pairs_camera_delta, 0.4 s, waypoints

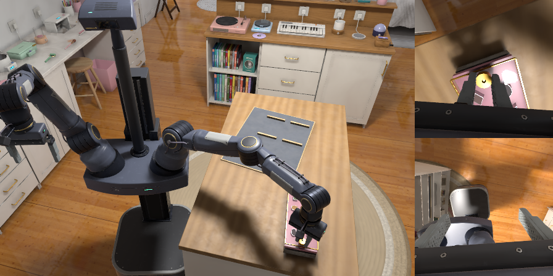R -524 62 1020, 1 76 65, -100 2 0, 110. L 332 358 1155, 1 76 65, -78 -40 49, 23. Base. Camera 1983, -1 -76 -65

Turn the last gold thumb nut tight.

R: position x=+0 y=+0 z=+0 rotation rx=-0.1 ry=+0.1 rz=-0.1 | L: position x=+0 y=+0 z=+0 rotation rx=+0.4 ry=+18.6 rz=+15.9 grip=-23 | base forward=+0 left=+0 turn_left=+0.0
